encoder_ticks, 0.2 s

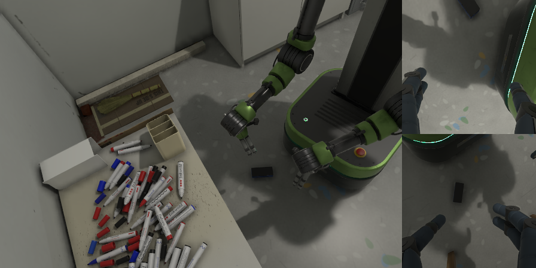R joints 3 9 77 -18 -110 -70, 451 -225 338, -11 33 -94, 52 82 23, 74, tips 0 -46 145, 12 45 146, -12 45 146. L joints -28 8 68 19 -112 29, 377 28 285, 0 0 -100, -100 0 0, 126, tips 0 75 145, 12 -74 147, -12 -74 147. Torso joints 249. Camera 917 184 1478, -28 -45 -85, -69 71 -15
2076,2145,2928,1839,796,1255,74,0,-46,145,12,45,146,-12,45,146,1732,2141,2826,2262,773,2381,126,0,75,145,12,-74,147,-12,-74,147,249

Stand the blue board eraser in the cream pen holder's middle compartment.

2056,2212,2755,1855,766,1363,74,0,-46,146,12,45,146,-12,45,146,1732,2139,2834,2262,768,2383,126,0,75,145,12,-74,147,-12,-74,147,249
